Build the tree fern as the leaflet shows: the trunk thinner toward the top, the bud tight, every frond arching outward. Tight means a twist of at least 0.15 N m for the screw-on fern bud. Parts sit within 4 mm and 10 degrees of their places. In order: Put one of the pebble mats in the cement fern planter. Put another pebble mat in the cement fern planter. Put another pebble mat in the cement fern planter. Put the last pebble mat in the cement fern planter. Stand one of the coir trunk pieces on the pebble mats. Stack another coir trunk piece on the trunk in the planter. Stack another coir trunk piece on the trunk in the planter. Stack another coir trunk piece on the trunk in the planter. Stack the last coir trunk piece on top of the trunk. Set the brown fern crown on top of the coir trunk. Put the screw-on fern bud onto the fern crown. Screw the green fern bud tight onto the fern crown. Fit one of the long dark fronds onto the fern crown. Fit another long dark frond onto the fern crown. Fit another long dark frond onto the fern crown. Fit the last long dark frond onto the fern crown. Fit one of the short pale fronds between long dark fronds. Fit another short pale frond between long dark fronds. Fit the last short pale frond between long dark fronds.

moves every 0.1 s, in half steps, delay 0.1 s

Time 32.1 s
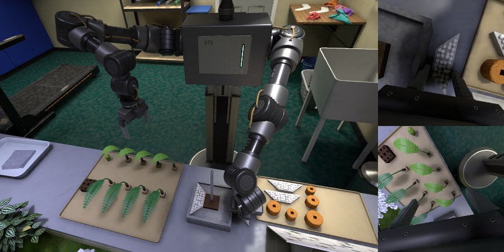C541 R431644416500600500554500584110e387549449 L538705354505596527599500484051e555610392

L500500500500500500460
L500500500500500500460
L500500500500500500460
L500500500500500500460
L500500500500500500490
L500500500500500500490
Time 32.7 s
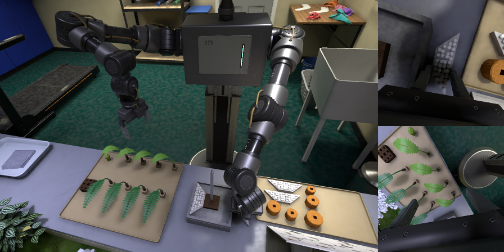C541 R431644416500600500554500584110e387549449 L538705354505596527599500484044e555610392

L500486502500500500490
L500464502500502500500
L507438511500522500500
L513422529500556500500
L517412542500584500500
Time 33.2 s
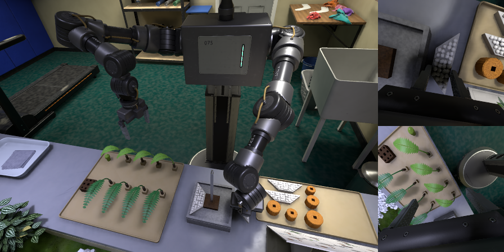C541 R431644416500600500554500584110e387549449 L538695356509596525595500468044e562600386

L519408548502598500500e561394469
L522406552502604500500e544386479
L522406552502606500500e533386490
L522408552502604498500
L520410550502606498500
